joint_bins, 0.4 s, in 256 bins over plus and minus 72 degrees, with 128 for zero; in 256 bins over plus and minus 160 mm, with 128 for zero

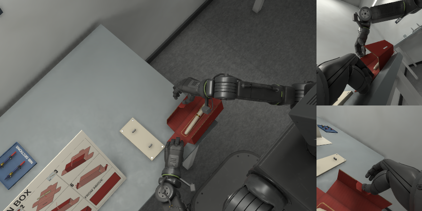R joints 8 13 -39 117 1 -70 42, 449 5 92, 9 30 -95, 98 11 13, 17, tips 14 25 104, 18 55 106, 3 55 106, -11 55 102, -23 57 92. L joints -17 34 -22 99 -49 34 70, 356 102 8, 33 -63 -70, -44 55 -71, 0, tips 17 -37 67, 14 -41 105, 5 -37 62, -9 -34 56, -19 -33 50. Torso joints 784. Base. Camera 162 405 1467, 23 -23 -95, -74 -68 -1

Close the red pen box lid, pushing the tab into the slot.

127 128 128 126 127 131 128 58 128 127 128 128 128 128 128 128 128 128 128 128 128 128 128 128 128 128 128 128 128 128 0 128 128 128 128 127 128 128 128 128 128 128 128 128 128 128 128 128 128 128
